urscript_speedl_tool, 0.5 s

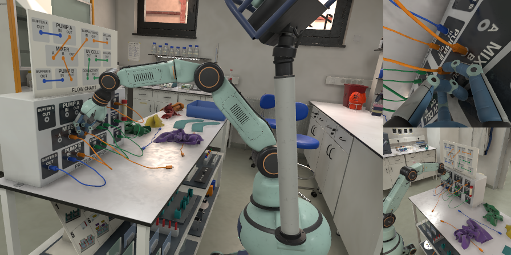R -407 301 948, -50 85 14, -82 -52 23, 21, tips 0 28 103, 11 -8 139, -12 -8 139. Base. Camera 455, 2 25 97, 100 -8 0

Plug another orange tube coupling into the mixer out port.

speedl(in_tool([0.001, -0.016, -0.010, 0.00, 0.00, 0.00]), a=5)
rq_move(226)
set_thumb([0.000, 0.000, 0.000])
set_index([0.000, 0.000, 0.000])
set_middle([0.000, 0.000, 0.000])
set_base([0.001, 0.000, -0.001])
